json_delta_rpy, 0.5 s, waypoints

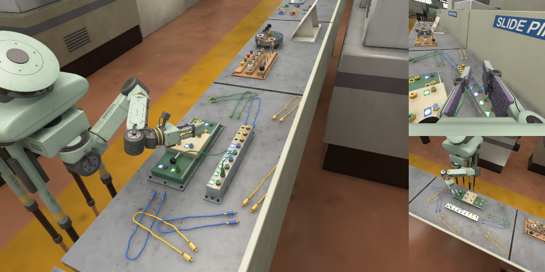R 652 225 263, 54 82 -20, 84 -52 16, 24. Base. Camera 1082 -490 893, -38 68 -63, 90 42 -9

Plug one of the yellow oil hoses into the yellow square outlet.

{"arm": {"position": {"x": 80.9, "y": -2.3, "z": 0.8}, "rotation": {"roll": -5.2, "pitch": 2.0, "yaw": -0.7}}, "base": {"forward": -0.1, "left": -0.2, "turn_left": 0.0}}
